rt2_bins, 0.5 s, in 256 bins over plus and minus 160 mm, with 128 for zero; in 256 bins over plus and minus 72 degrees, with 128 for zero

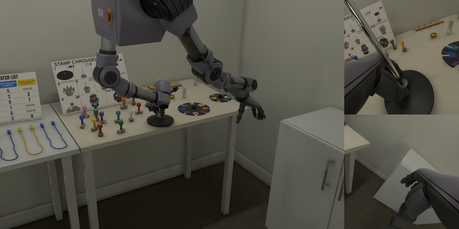R 604 17 890, 0 0 -100, 100 0 0, 96, tips 15 -12 123, 26 105 124, 5 106 125, -16 106 122, -40 102 103. L 308 357 850, 27 7 -96, 17 -98 -2, 18, tips 15 -30 124, 22 -63 125, 5 -63 125, -12 -43 55, -28 -40 51. Base. Camera -495 -1166 1608, 45 79 -41, 87 -49 1

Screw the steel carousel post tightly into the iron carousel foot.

0 128 128 128 128 128 128 0 128 128 128 128 128 128 128 128 128 128 128 128 128 128 128 128 128 124 128 128 128 246 128 128 128 128 128 128 128 128 128 128 128 128 128 128 128 128 128 128
